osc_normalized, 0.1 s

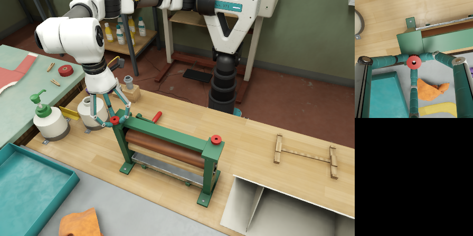R 693 -150 262, 0 0 -100, 62 78 0, 24, tips 0 -18 199, 16 9 199, -16 9 199. Base. Camera 1041 282 830, -58 -33 -75, -45 89 -5

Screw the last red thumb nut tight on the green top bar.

[0.000, 0.000, 0.000, 0.002, 0.001, 0.332, 0.90, 0.000, -0.049, 0.020, 0.052, 0.035, 0.028, -0.051, 0.041, 0.025, 0.000, 0.000, 0.000]
